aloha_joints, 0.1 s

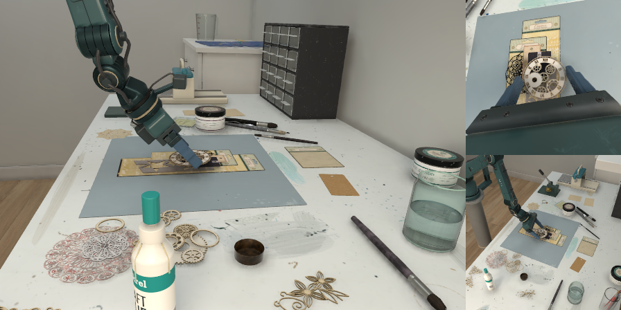R joints 11 52 119 -18 -27 -25, 516 -17 37, 62 16 -77, 21 -98 -4, 86. Camera 459 -712 296, 20 91 -35, 98 -20 4
[0.186, 0.899, 2.085, -0.315, -0.471, -0.430, 0.78]

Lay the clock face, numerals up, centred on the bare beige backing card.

[0.186, 0.882, 2.090, -0.313, -0.459, -0.426, 0.76]
